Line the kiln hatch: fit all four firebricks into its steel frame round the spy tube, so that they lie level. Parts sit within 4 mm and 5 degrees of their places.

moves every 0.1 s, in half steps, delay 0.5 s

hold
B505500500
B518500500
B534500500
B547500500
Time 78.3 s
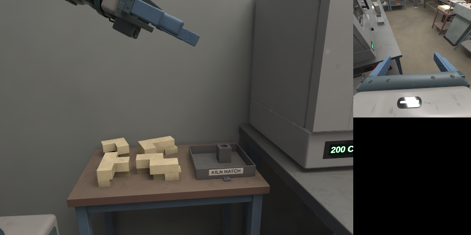C516 R505497357585544471474487404110e402444308

B552500500
B550500500
B541500500
B527500499
hold
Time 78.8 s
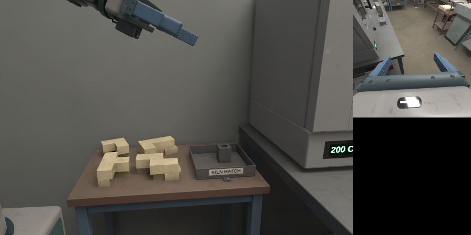C516 R505497369585544471474487404110e402444320

hold
hold
hold
hold
hold
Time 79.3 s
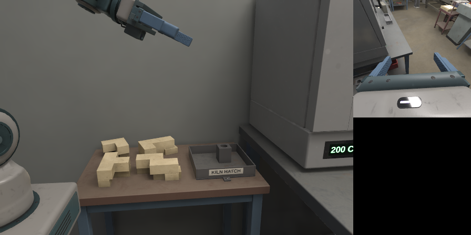C516 R504497388585544471474487404110e401444339

R495516517511508504500
R491536541525516509500
R486558567539524511500
R482572580548532515500
R476580587552540517500
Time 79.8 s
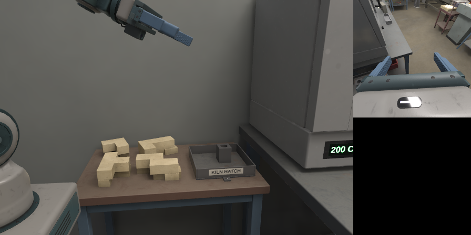C516 R504497387585544471474487404110e401444338

R475582593549546519500
R475582593547548519500
R473580595543550518500
R473580593541554520500
R473580595537556519500
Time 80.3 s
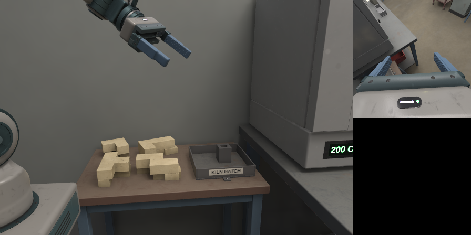C516 R500512403571564471451515414110e408442355

R473580593533558520500
R473578593529560519500
R473578593525562521500
R473578595521564520500
R473576595516566521500
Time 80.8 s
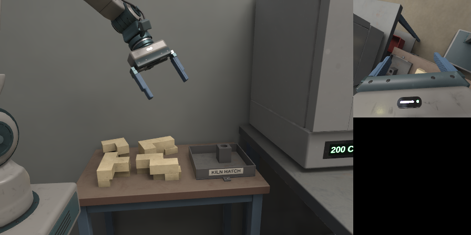C516 R493534428545585471415530457110e418446381

R473576595513566521500
R473576593508566522500
R473574593504566523500
R473572593500566522500
R475572593494566523500
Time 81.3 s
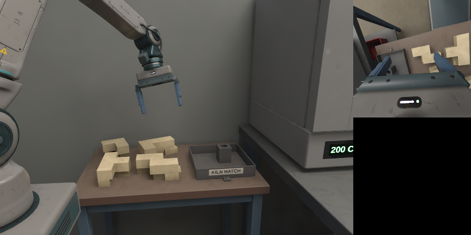C516 R485555453512596474403517518110e428459406

R475570591490564523500
R478566586488558522500
R482552568489546518500
R487536548491534515500
R493518525495518507500
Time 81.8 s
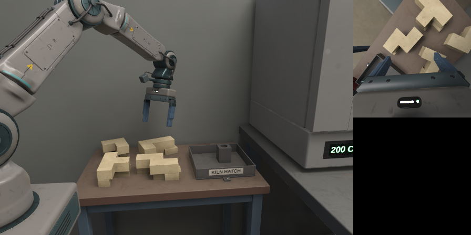C516 R477575478478595478430500571110e441482427

hold
hold
hold
hold
hold
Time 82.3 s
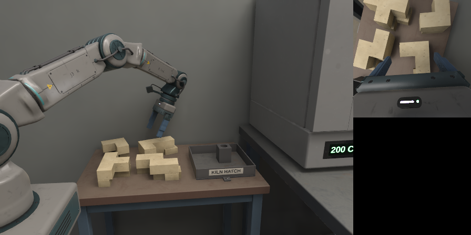C516 R473587493457588481461500592110e449507436

R492522499
R484546499
R476558496500498498500
R477554494
R479544492
R483534493
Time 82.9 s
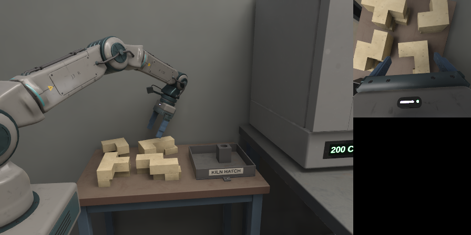C516 R473587493457589482461500592110e449507436

R491520496
R496508497500500500460
R500502498500500500460
R500500500500500500460
R500500500500500500490
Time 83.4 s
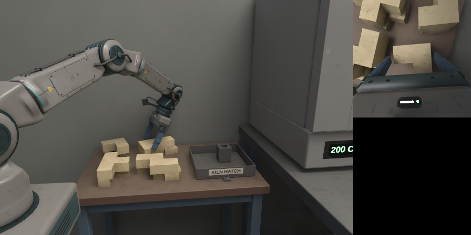C516 R467601492458589481460500592110e447508438

R500498500500500500490
R500480500500500500490
R500458498500502500500
R504428501
R510408500502508498500
R530404501502522498500
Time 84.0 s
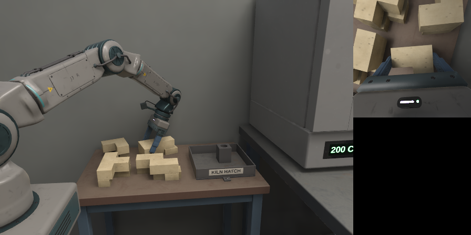C516 R466602492458589481460500592098e446508438

R551416499500538500500
R571442499500552500500
R579468500500562500500
R585486501502564500500
R589494502502564498500
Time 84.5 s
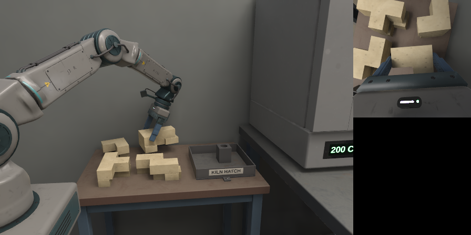C516 R469585492457589485467500594098e446499435

R593496503500564498500
R595496503500566498500
R597496501502566498500
R600498500502564498500
R602496500500564498500
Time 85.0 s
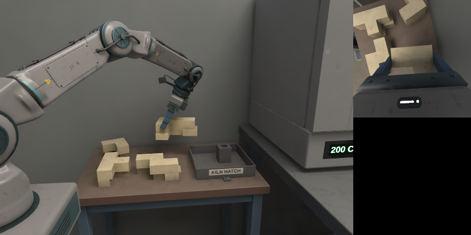C516 R490578492455589509521500598098e456497428

R604496500500564500500
R606496499500566498500
R606498497500564498500
R604502496500562498500
R596510495500556498500
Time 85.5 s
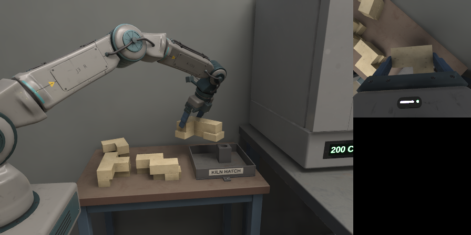C516 R515577492468589533572500569098e466501422

R570520496500542498500
R541524497498524498500
R518516499498510498500
hold
hold
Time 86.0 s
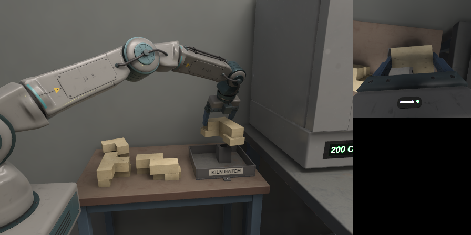C516 R543579492491588546598500520098e474511418

hold
hold
hold
R498494498
hold
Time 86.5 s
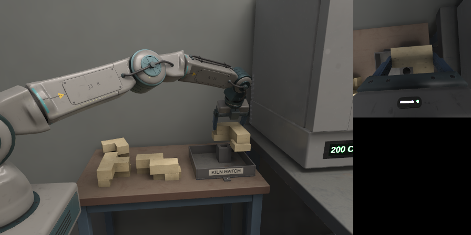C516 R548583492496589546600500508098e477516418

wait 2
R498498500498500500504
R498502500
R498506500
R500508498
R498512498
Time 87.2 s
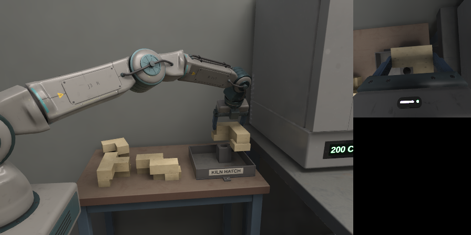C516 R548583492496589546600499509098e476516418

R500518498
R498522500
R500522498
R500520498
R500520498
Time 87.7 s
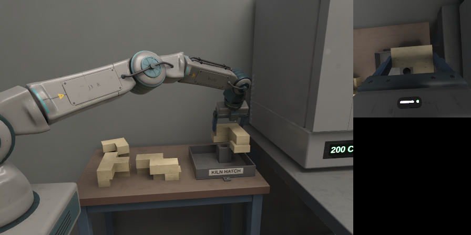C516 R548585492496589546600500509098e477518418

R500520500
R498522498
R500522498
R500526500
R500526500
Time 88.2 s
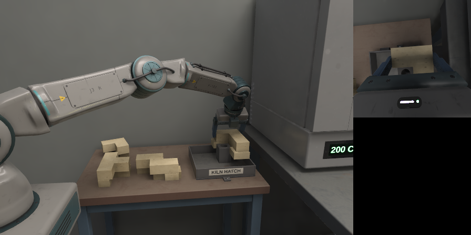C516 R548592492496589546600500509098e477521418

R500522498
R500508498
hold
hold
R500500500500500500512
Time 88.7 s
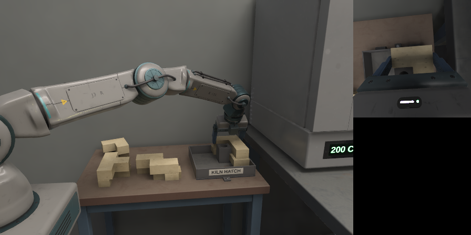C516 R548600492496589546600500509098e478526419

hold
hold
hold
R499492494
R499470484
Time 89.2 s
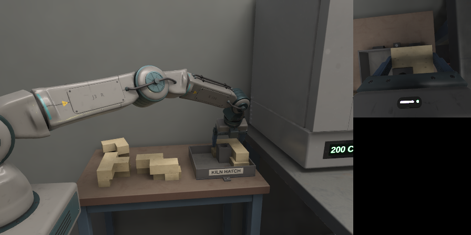C516 R548601492497589546600499508104e478527419

R493446470
R479432458498500500500
R455436457494500501495e448388507
R426450460490500500500e430386514
R402472468486500499497
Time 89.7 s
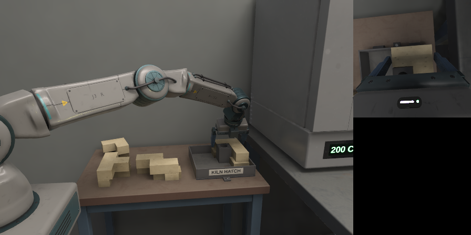C516 R548599490497589546600499509110e478523418

R389490474486500499500
R384502479484498499496
R384506481484498499500
R385508483484500499496
R385508483484500499500
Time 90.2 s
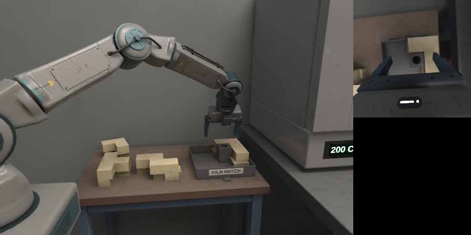C516 R534585480497591541600499508102e464495420

R385508483484500499496
R384506481484500499500
R385506481486500499497
R387506482486500499500
R385506483484500501496
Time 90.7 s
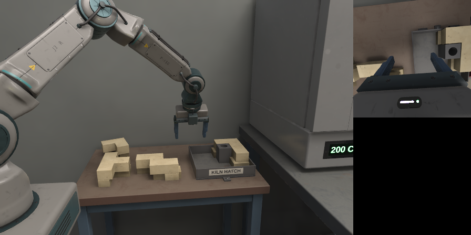C516 R505586475499596529600499508094e443478422

R385506483484500499500
R385506481486500499496
R387506482486500499500
R389506482484498499497
R395506485486500499500
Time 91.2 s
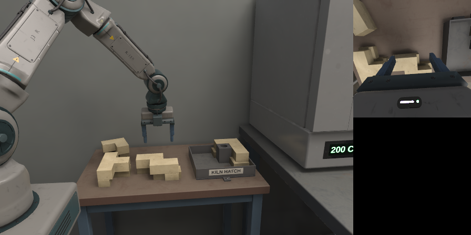C516 R475587470499599517600499508083e422469422

R409504486488500500500
R431502488490500500500
R455502492
R480502496
R496500499498500500497
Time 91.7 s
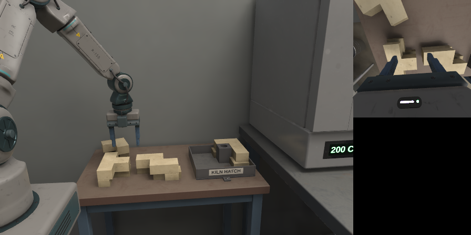C516 R443589466501600503600499508076e402466420

R502500500498500500497
hold
hold
hold
hold
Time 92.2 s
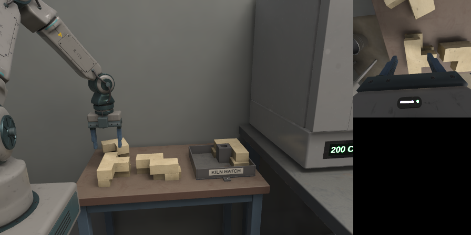C516 R435589464501600500600499509073e394466419

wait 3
R502520502502500500500
R503540505
R503550505
R499548504
R498540500
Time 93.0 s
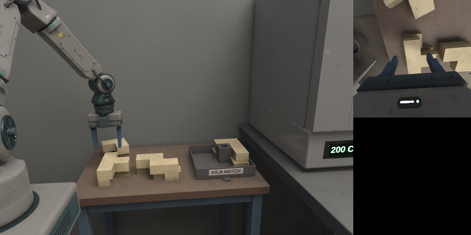C516 R435589464501600499600499509073e394466419

R500532500
R500520500
R500510500500500500460
R500502500500500500460
R500498500500500500460
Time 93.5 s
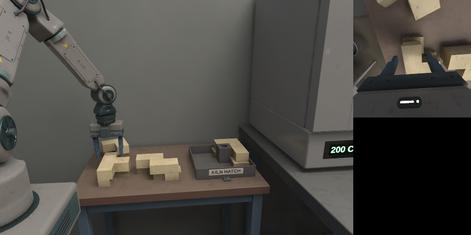C516 R435600465501600500600499509073e397472426

R500498500500500500460
R500494500500500500490
R500476500500500500490
R502450500500500500490
R506422499500498500500
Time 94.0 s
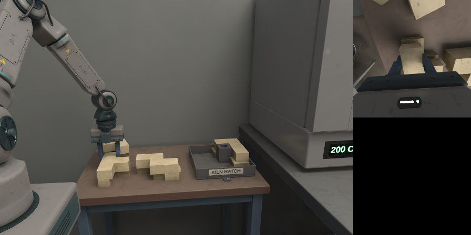C516 R435603465501600500600499509048e398473428

R515404497500492500500
R539404497500480500500
R568420496500468500500
R597452493498454498500
R614478490498446498500
R620492489500444500500
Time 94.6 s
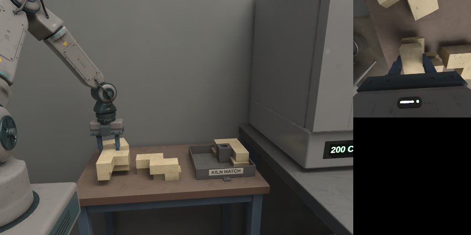C516 R436592465500600500600500510048e396466420

R622494487500444500500
R621496483500444500500
R621496483500444498500
R621496483498446498500
R621494485498446498500
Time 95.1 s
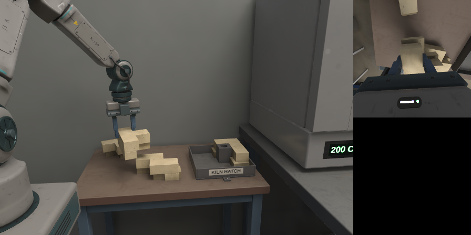C516 R458578463501600500589499546048e411463416

R619496483500448498500
R619496483500448498500
R621496481500450498500
R619496485500450498500
R613502484500454498500
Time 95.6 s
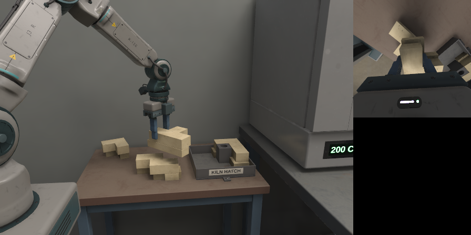C516 R490578459500600499555500583048e433469418

R602508486500458498500
R575518489500470498500
R543524496500482498500
R516516499
hold
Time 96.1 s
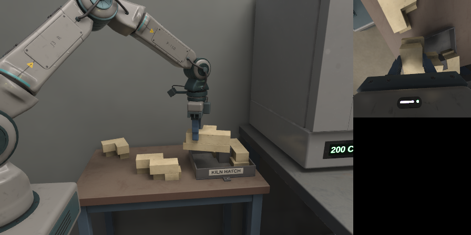C516 R521578455500600500511500599048e455480415

R500496500500500498500
hold
R500496500500500498504
R500500500
R500502500
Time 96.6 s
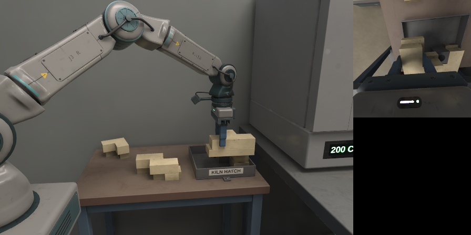C516 R535584453500600499492501600048e464488415

R500506502502500498500
R500506502
R498512500
R500518500500500498500
R500522500
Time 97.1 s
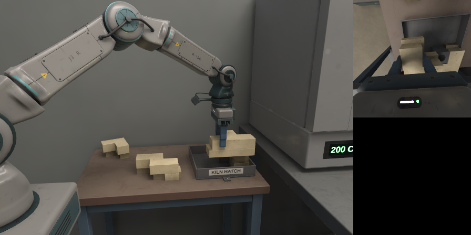C516 R535584453500600499492501600048e464489415

R500522500
R500522500
R500520500
R500520500
R500522498
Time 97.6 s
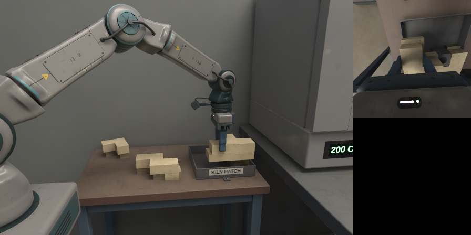C516 R535589454501600500492500600048e465491416

R500524498500500498500
R500526498
R500526500
R500522500
R500510500
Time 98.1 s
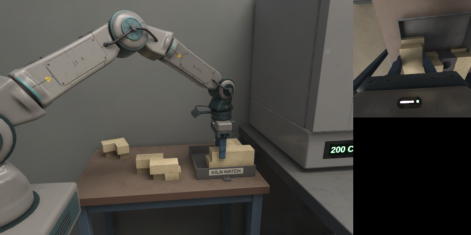C516 R535596454501600500492500600048e467494417

hold
hold
R500502500500500500514
hold
hold
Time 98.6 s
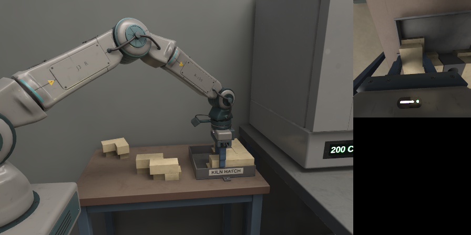C516 R535602453501600500492501600048e468497418

hold
R500496500
R500478500
R496454499500502500503
R482430499504510501500
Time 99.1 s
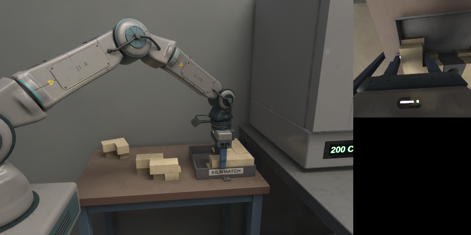C516 R535603453501600500492500600062e468498418

R465422500506522501508
R443436500512540502500
R422460502515556505507
R412482502515562509500
R412496502517562509507
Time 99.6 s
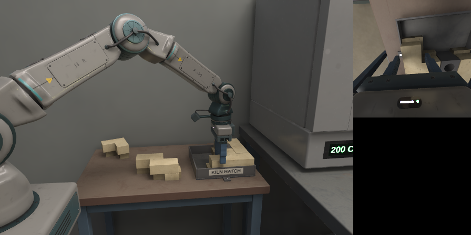C516 R533592453501600502497498600072e465492416

R412504502516562511500
R412506502516562513508
R412506502515562517500
R412508502515560517507
R413508500515560519500
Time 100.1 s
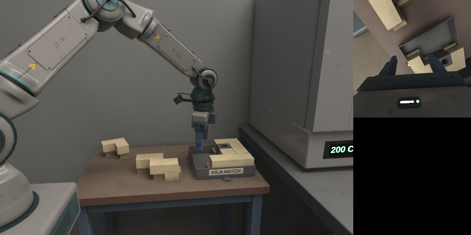C516 R515585454500599514541487590086e452474412

R412508502516560521506
R416506503516556523500
R423506500515552521503
R437504501511542518500
R455504500508528514500
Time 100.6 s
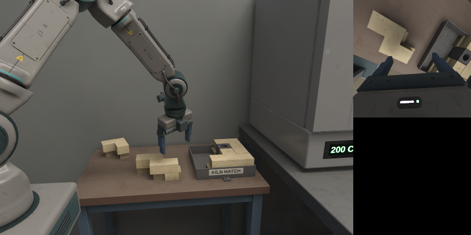C516 R492586454499596528585486551101e441464407

R477502502504514509500
hold
hold
hold
R499520508
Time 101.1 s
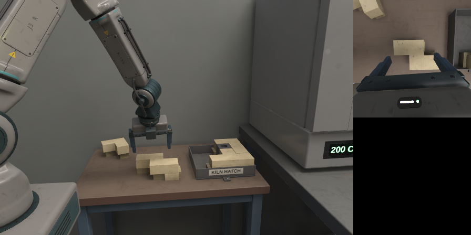C516 R474588454498591540599498510110e438459401

R499540518
R500550524
R498548524
R497542518
R499532516
R500518510
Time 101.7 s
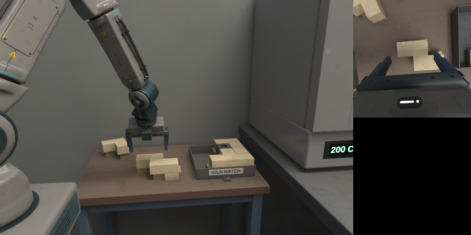C516 R473592456497591541600500508110e441462404

R499508504500500500460
R500502500500500500460
R500500500500500500460
R500500500500500500490
R500496500500500500490
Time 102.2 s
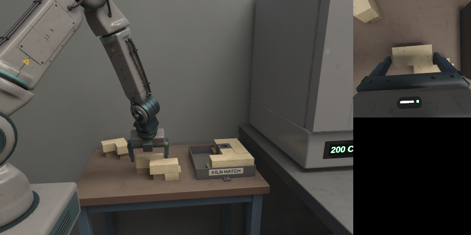C516 R472602461497591541600500508110e446469409

R500480500500500500490
R500456500
R504426499500496498500
R511406498500488498500
R529408499500470498500
R545422498500450498500
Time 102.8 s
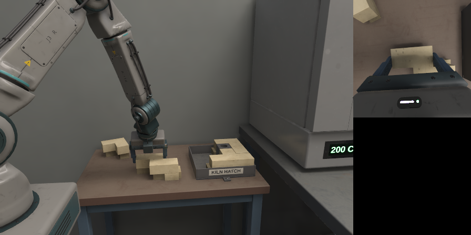C516 R472601461496591541600500508098e446468409

R558448496500438498500
R564468493500434498500
R567486492500434498500
R569494492500434498500
R570496494500434498500
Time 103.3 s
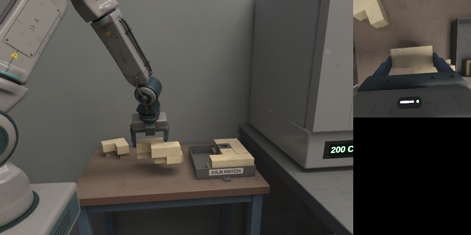C516 R476583461490591540597500523098e438460403

R574496495500434498500
R576498495500434498500
R578500496502434498500
R580504496502436498500
R578510498502438498500
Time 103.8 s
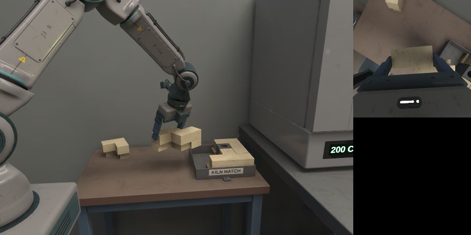C516 R493577459469591527566501575098e453471407

R559520500500452498500
R538524501500470498500
R518514501502486498500
R506502501
hold
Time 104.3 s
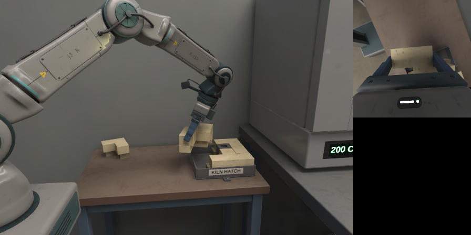C516 R513578458459591504512501599098e470493412

R500496502
R500496502502500498504
R500500502
R500502502
R502504500
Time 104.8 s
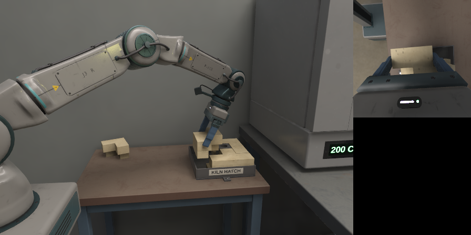C516 R520583458459591496492501600098e474501414

R502504500
R500510500
R500518502
R500522500
R500522500
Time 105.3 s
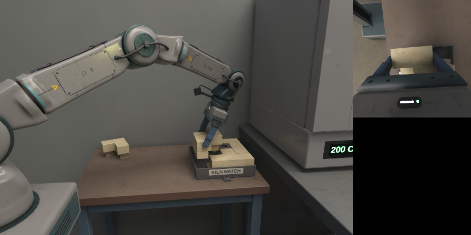C516 R520584459460591496492501600098e474502414

R500522500
R500522500
R502522500
R500522500
R500524500
